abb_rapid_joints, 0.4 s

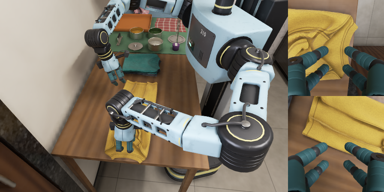R joints 106 17 -111 81 121 -85 -33, 454 -49 124, -26 0 -97, 0 100 0, 28, tips 18 -22 131, 19 22 131, -19 22 131, -19 -22 131. L joints 95 58 -105 106 89 -79 -60, 466 252 60, 1 0 -100, 31 95 0, 26, tips 19 22 131, 19 -21 131, -19 -20 131, -19 20 131. Torso joints 644. Base. Camera 463 585 658, -13 -68 -72, -98 21 -2
T_ROB_R: MoveAbsJ [106.1,17.0,-110.9,81.0,120.9,-85.2,-33.0], vmax, fine, tool0;
T_ROB_R: g_MoveTo 27.8;
T_ROB_R: Set_thumb [18.5,-21.7,130.9];
T_ROB_R: Set_index [18.6,22.3,130.8];
T_ROB_R: Set_middle [-18.6,21.5,130.8];
T_ROB_R: Set_ring [-18.6,-21.7,131.1];
T_ROB_L: MoveAbsJ [95.4,57.6,-105.3,106.0,89.3,-78.7,-60.1], vmax, fine, tool0;
T_ROB_L: g_MoveTo 25.9;
T_ROB_L: Set_thumb [18.6,21.6,130.9];
T_ROB_L: Set_index [18.6,-20.5,131.1];
T_ROB_L: Set_middle [-18.6,-20.5,131.3];
T_ROB_L: Set_ring [-18.6,20.2,130.7];
Set_torso [643.8];
Set_base [0.0,0.0,0.0];

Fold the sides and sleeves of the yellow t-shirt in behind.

T_ROB_R: MoveAbsJ [106.5,20.9,-111.5,86.1,120.0,-82.6,-30.0], vmax, fine, tool0;
T_ROB_R: g_MoveTo 27.9;
T_ROB_R: Set_thumb [18.5,-21.0,130.9];
T_ROB_R: Set_index [18.6,22.4,130.7];
T_ROB_R: Set_middle [-18.6,21.2,130.8];
T_ROB_R: Set_ring [-18.6,-21.8,131.0];
T_ROB_L: MoveAbsJ [98.6,56.6,-103.9,117.0,88.1,-80.1,-48.0], vmax, fine, tool0;
T_ROB_L: g_MoveTo 27.9;
T_ROB_L: Set_thumb [18.5,22.5,130.8];
T_ROB_L: Set_index [18.6,-22.0,131.0];
T_ROB_L: Set_middle [-18.6,-21.6,131.2];
T_ROB_L: Set_ring [-18.6,21.6,130.6];
